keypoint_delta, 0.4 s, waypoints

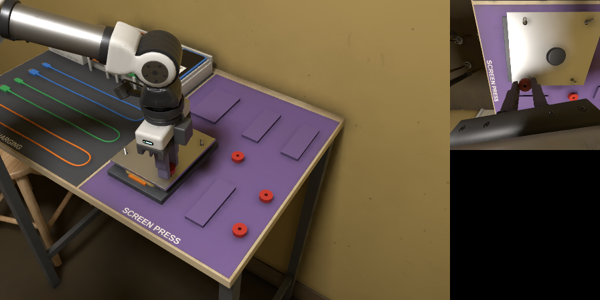R -89 557 538, 0 100 1, 34 0 94, 24. Base. Camera 1471, 2 69 72, 100 -3 0

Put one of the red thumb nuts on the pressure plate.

R500511500504499509497499491 B500500500
